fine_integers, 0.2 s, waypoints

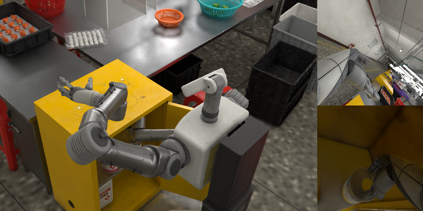R 635 -146 146, 1 -1 -100, 81 -59 1, 69, tips 12 9 134, 25 95 135, 7 94 136, -11 95 131. L 539 268 832, 90 -42 -7, -43 -89 -13, 104, tips 9 10 133, 25 -112 135, 7 -113 135, -11 -113 131. Camera -510 966 1797, 49 -57 -66, -73 -68 5
63460,-14586,14618,27907,14230,32,6924,1177,901,13400,2462,9460,13531,699,9432,13588,-1140,9494,13110,53938,26784,83218,20667,-6034,19872,10370,877,987,13310,2491,-11248,13484,653,-11252,13532,-1134,-11325,13128

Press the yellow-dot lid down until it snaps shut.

63250,-14563,14724,27976,14231,39,9873,932,-650,13338,2467,10826,13539,612,11582,13514,-1145,10857,13119,53813,26669,83298,20645,-6051,19901,10370,878,986,13311,2493,-11248,13484,653,-11251,13532,-1134,-11325,13128
